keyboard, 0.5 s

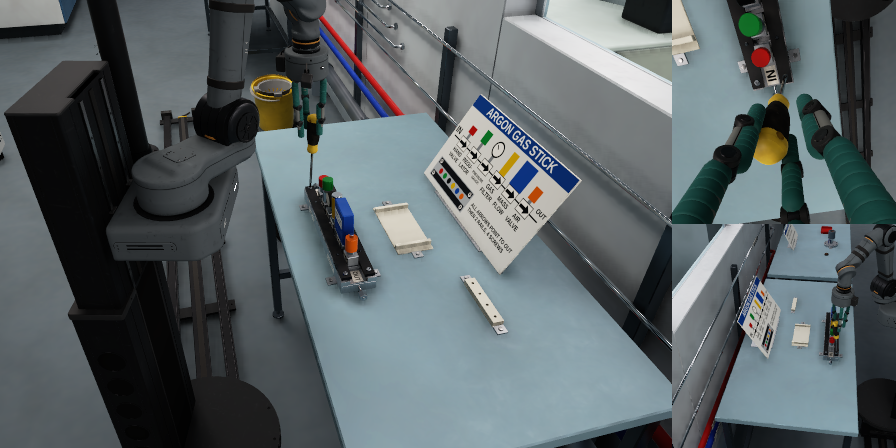R -67 629 1263, 0 100 1, -71 1 -71, 37. Base. Camera 846, 0 59 81, 100 0 0

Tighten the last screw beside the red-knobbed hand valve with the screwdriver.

> d1 s2 e34 x9
